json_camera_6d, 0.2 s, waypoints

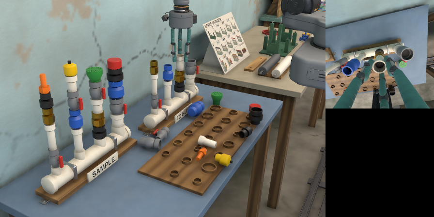R 75 -221 1614, 0 90 44, 0 -44 90, 40. Base. Camera 1504, 0 -90 -43
{"arm": {"position": [0.075, -0.221, 1.614], "rotation": [-1.000, -0.005, -0.001, 0.001, -0.436, 0.900], "gripper": 0.040}, "base": [0.000, 0.000, 0.000]}

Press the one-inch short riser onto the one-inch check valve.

{"arm": {"position": [0.075, -0.211, 1.619], "rotation": [-1.000, -0.001, -0.009, -0.008, -0.437, 0.900], "gripper": 0.002}, "base": [0.000, 0.000, 0.000]}
